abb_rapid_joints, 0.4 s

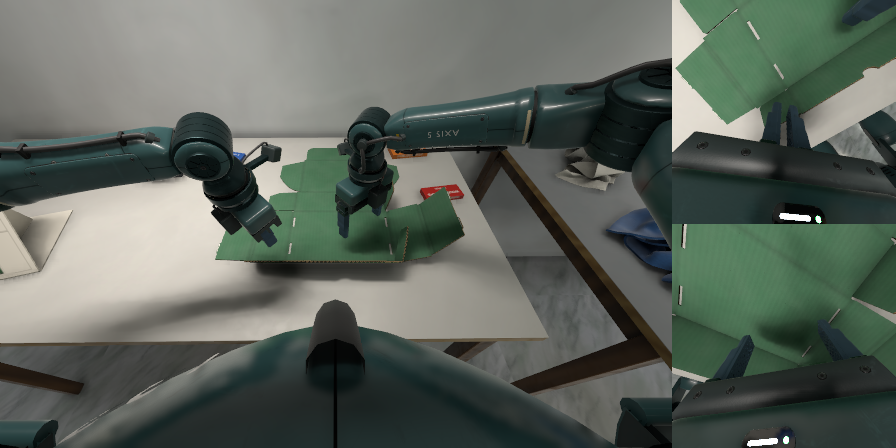R joints 97 19 -111 87 -82 72 -154, 483 -55 59, 1 0 -100, 65 -76 0, 90. L joints 86 46 -88 122 81 -81 30, 401 127 104, 14 -13 -98, -72 -69 -1, 9. Torso joints 329. Base. Head 0 49. Camera 107 0 474, 66 0 -75, 0 -100 0
T_ROB_R: MoveAbsJ [97.5,18.6,-110.8,87.4,-81.9,71.8,-154.2], vmax, fine, tool0;
T_ROB_R: g_MoveTo 89.9;
T_ROB_L: MoveAbsJ [85.7,46.4,-88.3,121.8,80.9,-81.1,29.8], vmax, fine, tool0;
T_ROB_L: g_MoveTo 9.5;
Set_torso [329.1];
Set_base [0.0,0.0,0.0];
Set_head [-0.1,48.7];

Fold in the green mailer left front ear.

T_ROB_R: MoveAbsJ [92.8,16.4,-113.7,84.5,-85.0,67.3,-155.0], vmax, fine, tool0;
T_ROB_L: MoveAbsJ [79.3,60.8,-89.9,135.8,70.3,-72.2,32.1], vmax, fine, tool0;
T_ROB_L: g_MoveTo 0.0;
Set_base [0.0,-0.1,0.0];
